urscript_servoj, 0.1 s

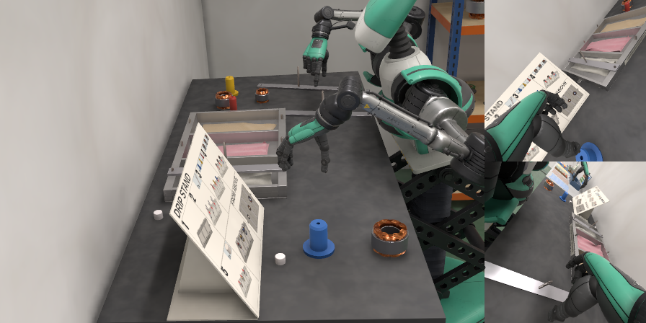R joints 95 125 -63 138 137 -75 -52, 289 -315 136, 0 0 -100, 41 91 0, 60, tips 15 -4 125, 15 97 126, 6 44 74, -10 40 66, -21 39 59. L joints 128 103 -82 111 107 -84 -14, 419 431 198, 0 0 -100, -90 44 -1, 71, tips 15 -4 125, 21 -90 126, 4 -90 126, -13 -90 122, -27 -92 108. Torso joints 147. Base. Camera 539 1632 845, 2 -89 -46, -100 1 -7
servoj([1.6657, 2.1845, -1.0942, 2.4035, 2.3929, -1.3099, -0.9094]) # right
rq_move(96) # right
set_thumb([0.015, -0.004, 0.125]) # right
set_index([0.015, 0.097, 0.126]) # right
set_middle([0.006, 0.044, 0.074]) # right
set_ring([-0.010, 0.040, 0.066]) # right
set_little([-0.021, 0.039, 0.059]) # right
servoj([2.2306, 1.7909, -1.4283, 1.9422, 1.8608, -1.4693, -0.2367]) # left
rq_move(67) # left
set_thumb([0.015, -0.004, 0.125]) # left
set_index([0.021, -0.090, 0.126]) # left
set_middle([0.004, -0.090, 0.126]) # left
set_ring([-0.013, -0.090, 0.122]) # left
set_little([-0.027, -0.092, 0.108]) # left
set_torso([0.147])
set_base([0.000, 0.000, 0.0000])

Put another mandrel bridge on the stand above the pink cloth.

servoj([1.6684, 2.1443, -1.0979, 2.3798, 2.4098, -1.3577, -0.9757]) # right
rq_move(110) # right
set_thumb([0.015, 0.000, 0.125]) # right
set_index([0.015, 0.093, 0.126]) # right
set_middle([0.006, 0.043, 0.075]) # right
set_little([-0.021, 0.040, 0.059]) # right
rq_move(68) # left
set_little([-0.027, -0.091, 0.109]) # left
